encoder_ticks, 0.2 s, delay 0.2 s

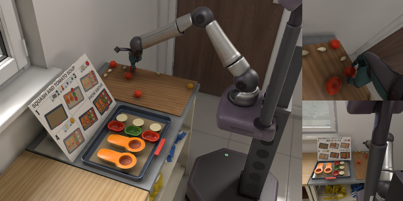R joints 14 47 21 76 -62 55 94, 681 -108 47, 0 0 -100, 50 -87 1, 22, tips 15 21 124, 15 71 125, 6 44 70, -10 40 62, -21 39 56. Torso joints 556. Base. Camera 33 1331 1080, 27 -73 -63, -93 -36 1
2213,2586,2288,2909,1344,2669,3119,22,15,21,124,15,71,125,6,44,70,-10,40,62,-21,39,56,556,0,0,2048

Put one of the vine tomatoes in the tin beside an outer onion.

2196,2506,2349,2963,1360,2705,3092,7,15,25,123,15,67,124,6,44,68,-10,41,61,-21,40,56,557,0,0,2048
